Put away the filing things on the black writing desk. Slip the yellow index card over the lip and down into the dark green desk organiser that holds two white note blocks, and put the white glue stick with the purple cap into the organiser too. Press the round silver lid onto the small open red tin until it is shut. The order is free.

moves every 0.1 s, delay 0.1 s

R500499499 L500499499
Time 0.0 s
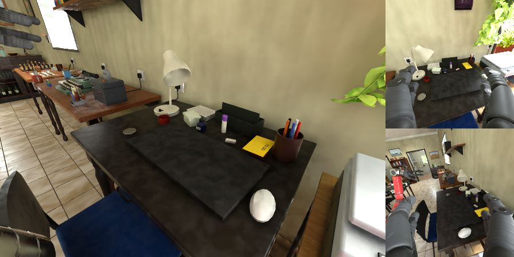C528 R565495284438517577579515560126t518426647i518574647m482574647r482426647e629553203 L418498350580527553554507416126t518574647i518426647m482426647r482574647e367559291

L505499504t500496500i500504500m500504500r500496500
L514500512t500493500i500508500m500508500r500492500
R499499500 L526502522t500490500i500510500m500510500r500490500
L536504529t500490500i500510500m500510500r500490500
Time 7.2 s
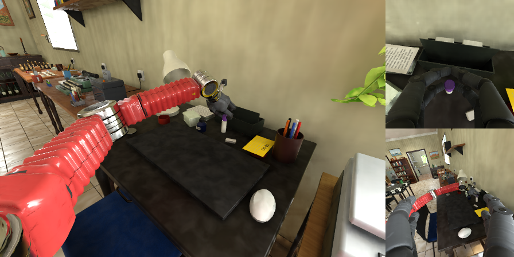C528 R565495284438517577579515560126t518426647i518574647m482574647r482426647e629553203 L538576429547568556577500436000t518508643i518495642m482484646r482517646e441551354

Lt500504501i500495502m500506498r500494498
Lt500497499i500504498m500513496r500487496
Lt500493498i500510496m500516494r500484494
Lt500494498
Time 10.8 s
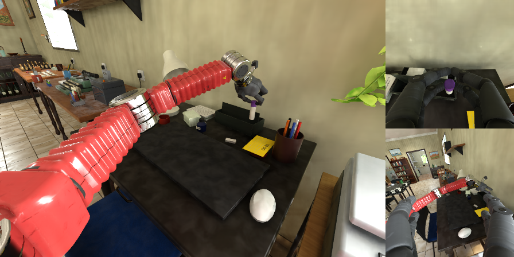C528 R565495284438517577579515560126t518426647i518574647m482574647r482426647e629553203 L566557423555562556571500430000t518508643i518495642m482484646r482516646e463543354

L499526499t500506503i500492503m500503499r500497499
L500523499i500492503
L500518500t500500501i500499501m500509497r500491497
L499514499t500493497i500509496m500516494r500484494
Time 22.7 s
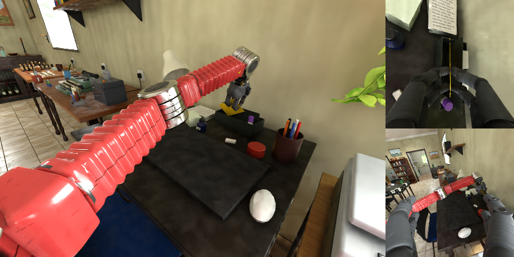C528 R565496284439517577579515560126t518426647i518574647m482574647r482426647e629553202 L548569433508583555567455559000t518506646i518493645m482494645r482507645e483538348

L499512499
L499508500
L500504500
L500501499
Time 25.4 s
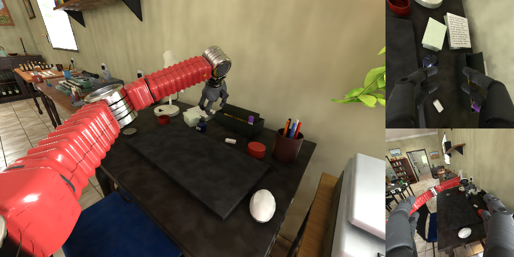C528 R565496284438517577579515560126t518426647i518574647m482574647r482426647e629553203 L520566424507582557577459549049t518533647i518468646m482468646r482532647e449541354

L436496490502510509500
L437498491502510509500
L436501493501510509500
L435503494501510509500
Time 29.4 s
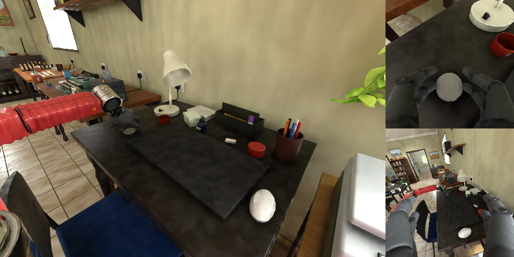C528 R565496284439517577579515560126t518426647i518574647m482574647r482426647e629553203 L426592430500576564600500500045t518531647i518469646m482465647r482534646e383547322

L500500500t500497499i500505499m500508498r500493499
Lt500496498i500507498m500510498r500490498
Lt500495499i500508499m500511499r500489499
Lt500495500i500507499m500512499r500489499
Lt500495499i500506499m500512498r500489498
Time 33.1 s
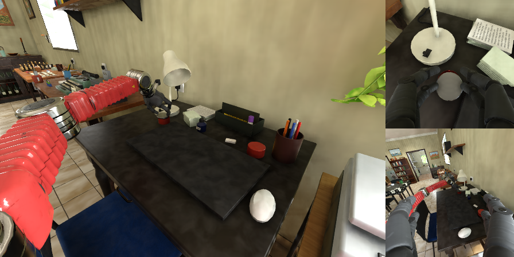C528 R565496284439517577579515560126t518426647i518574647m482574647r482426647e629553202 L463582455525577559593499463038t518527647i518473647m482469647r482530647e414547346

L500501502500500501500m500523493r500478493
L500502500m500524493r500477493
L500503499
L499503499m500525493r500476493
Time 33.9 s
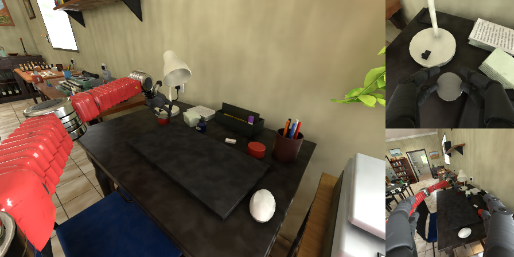C528 R565496284438517577579515560126t518426647i518574647m482574647r482426647e629553203 L464584457524577560593500463038t518527647i518473647m482469647r482530647e416547347

Lm500528491
Lr500473491
Lm500529491
Lm500530490r500472491
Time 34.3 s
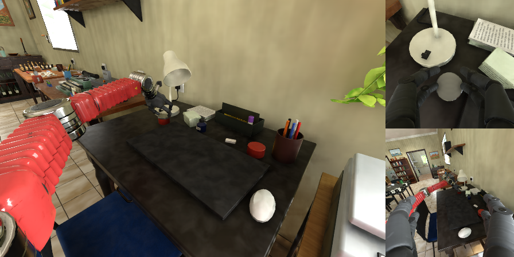C528 R565496284438517577579515560126t518426647i518574647m482574647r482426647e629553203 L464584457524576560593500463038t518527647i518473647m482469647r482530647e416547347

hold
Lm500531490r500471490
Lm500531489
L499504500m500532489r500470490
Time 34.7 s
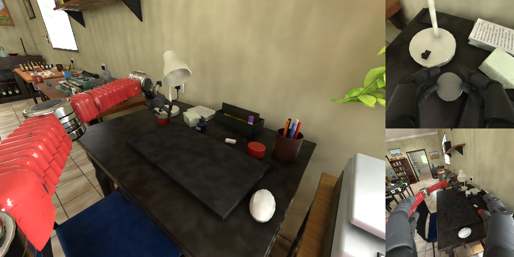C528 R565496284439517577579515560126t518426647i518574647m482574647r482426647e629553203 L464584457524576560593500462038t518527647i518473647m482469647r482530647e416547347

L499500499
L498495497m500533488r500469489
L497491495
L497489493m500534488r500468489
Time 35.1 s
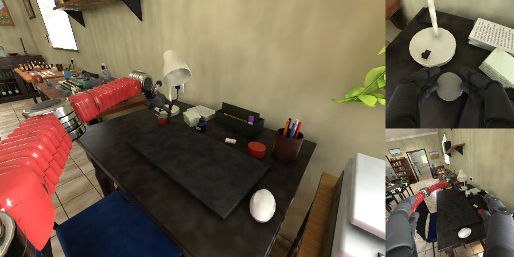C528 R565496284439517577579515560126t518426647i518574647m482574647r482426647e629553203 L464584457524577559593500462038t518527647i518473647m482469647r482531647e416547347

L498492494m500534487r500468488
Lm500535487r500467488
hold
Lm500536486r500466487
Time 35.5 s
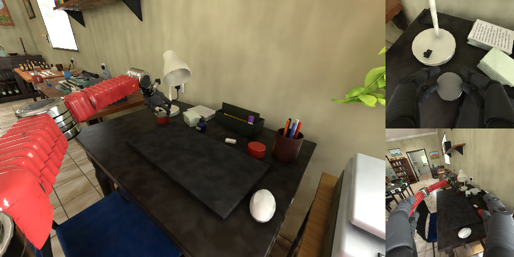C528 R565495284438517577579515560126t518426647i518574647m482574647r482426647e629553203 L463581455524577559593500463038t518527647i518473647m482470647r482531647e414546346

L499499500r500465487
L501501503r500465486
L502504505m500537485r500464486
L502506505
L500505503m500538485r500463485
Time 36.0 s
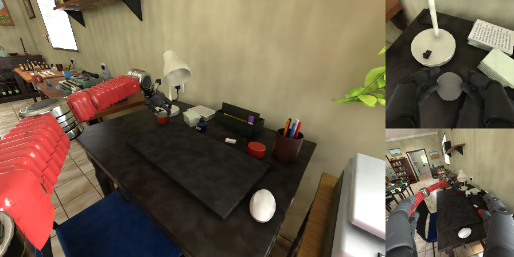C528 R565495284439517577579515560126t518426647i518574647m482574647r482426647e629553203 L464582456524577559593500462038t518527647i518473647m482470647r482531647e415547347

L500502501m500538484
Lm500539484r500462484
hold
hold
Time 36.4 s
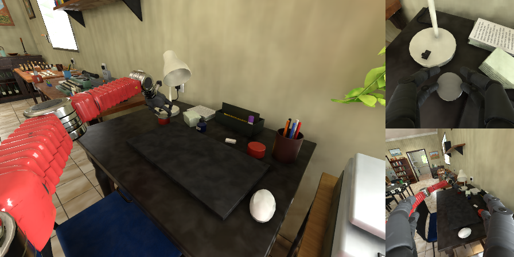C528 R565495284439517577579515560126t518426647i518574647m482574647r482426647e629553203 L464584457524577559593500463038t518527647i518473647m482470647r482531647e416547347

Lr500461484
Lt500503500i500497500m500537484r500463484
Lt500506500i500494500m500534486r500466486
Lt500509500i500491500m500530488r500470488
Lt500510500i500489500m500526490r500474490
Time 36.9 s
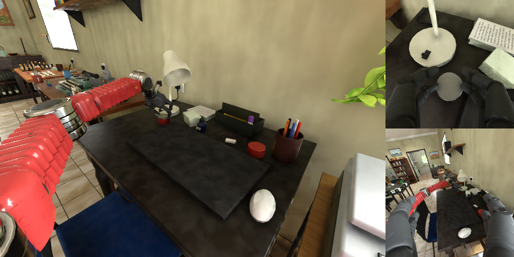C528 R565496284439517577579515560126t518426647i518574647m482574647r482426647e629553203 L464584457524577559593500463046t518531647i518469647m482469647r482531647e416547347

Lt500509500i500490500m500522491r500478491
Lm500521492r500480492
L499499499m500519493r500482493
Lm500517494r500484494
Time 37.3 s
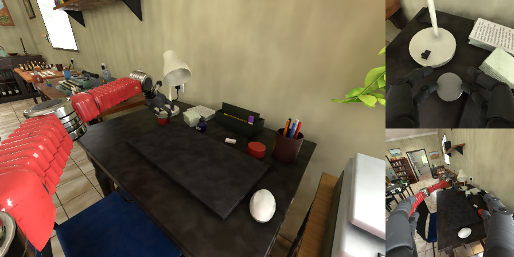C528 R565496284439517577579515560126t518426647i518574647m482574647r482426647e629553203 L464584457524577559593500462066t518541647i518459647m482469646r482531646e416547347

Lm500515495r500485495
Lm500512495r500487496
Lm500510496r500489497
Lm500509497r500491497
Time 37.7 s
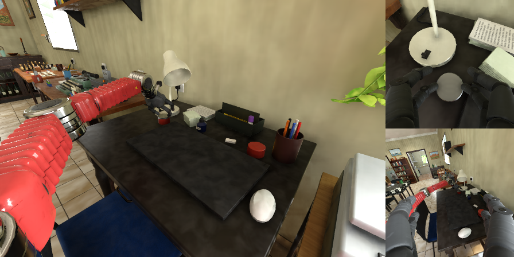C528 R565496284439517577579515560126t518426647i518574647m482574647r482426647e629553203 L464584457524577559593500463067t518542647i518458647m482469645r482532645e416547347

Lm500507499r500493498
Lm500505499r500495499
Lm500503500r500497500
Lm500501500r500499500
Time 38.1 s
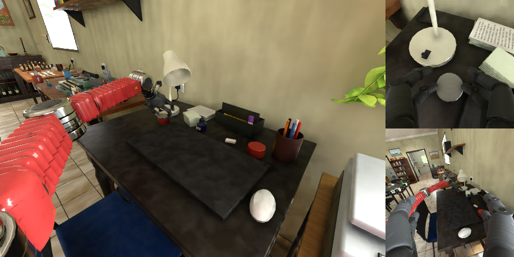C528 R565496284439517577579515560126t518426647i518574647m482574647r482426647e629553203 L464584457524577559593500463067t518542647i518458647m482469645r482532645e416547347

Lm500499501r500501501
Lm500496501r500503501
Lm500493502r500507502
Lm500491501r500508501
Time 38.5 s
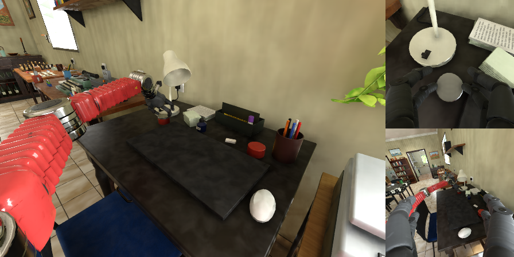C528 R565496284439517577579515560126t518426647i518574647m482574647r482426647e629553203 L464584457524577559593500463067t518542647i518458647m482467646r482533646e416547347

Lr500507501
hold
Lm500498500
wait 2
L497493493t500503500i500497500m500496500r500504499
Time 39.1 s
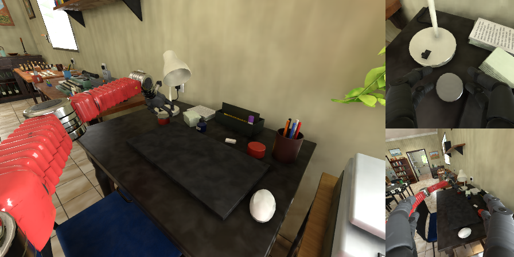C528 R565496284439517577579515560126t518426647i518574647m482574647r482426647e629553203 L464584457524577559593500463067t518542647i518458647m482459646r482541647e416547347

L494489486t500507500i500493500m500493500r500507499
L491486481t500508500i500492500m500492500r500508500
L491487478i500494500m500494500r500506500
L488485471
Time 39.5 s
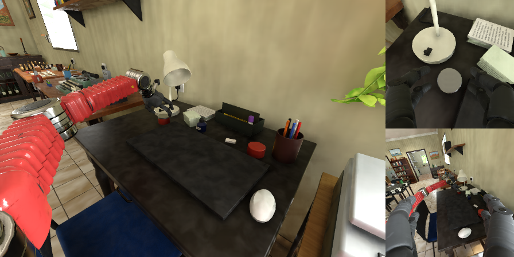C528 R565495284438517577579515560126t518426647i518574647m482574647r482426647e629553203 L462581452524577560593500463079t518548647i518453647m482453647r482547646e411547345

L485482464
L484478463
L487477467
L490478473
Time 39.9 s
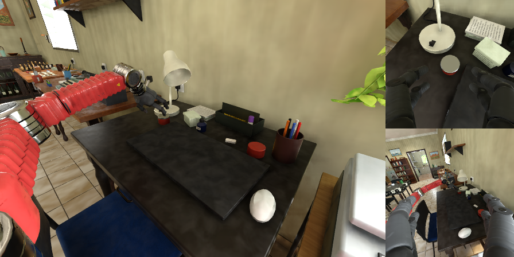C528 R565495284438517577579515560126t518426647i518574647m482574647r482426647e629553203 L456574439524576560593500463084t518550647i518450647m482450647r482550647e398546337

L491480479
L493484485
L496487490
L498493495
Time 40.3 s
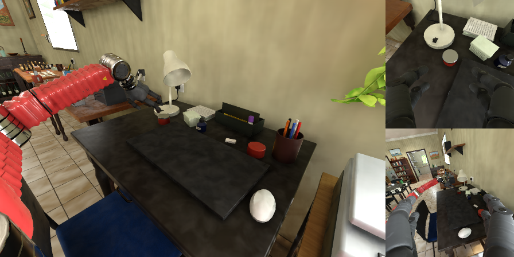C528 R565496284438517577579515560126t518426647i518574647m482574647r482426647e629553203 L453567429524577560593500463084t518550647i518450647m482450647r482550647e392546331

L499497498
hold
hold
hold
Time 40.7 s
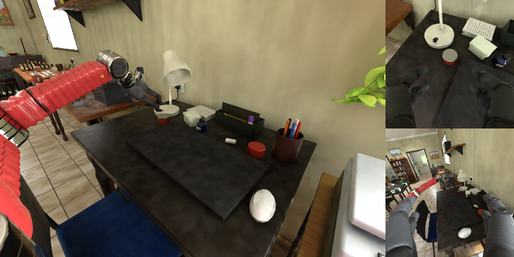C528 R565496284438517577579515560126t518426647i518574647m482574647r482426647e629553203 L452565428524577559593500463084t518550647i518450647m482450647r482550647e391545331

hold
hold
hold
hold
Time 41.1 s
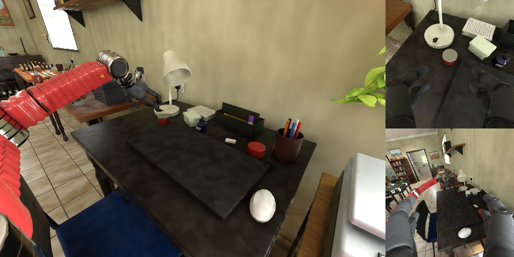C528 R565496284439517577579515560126t518426647i518574647m482574647r482426647e629553203 L452565428524577559593500463084t518550647i518450647m482450647r482550647e391545331

hold
hold
hold
hold
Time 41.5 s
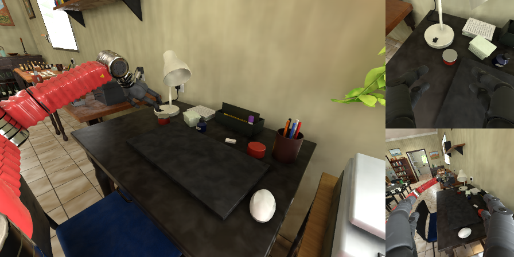C528 R565496284439517577579515560126t518426647i518574647m482574647r482426647e629553203 L452565428524577559593500463084t518550647i518450647m482450647r482550647e391545331

done
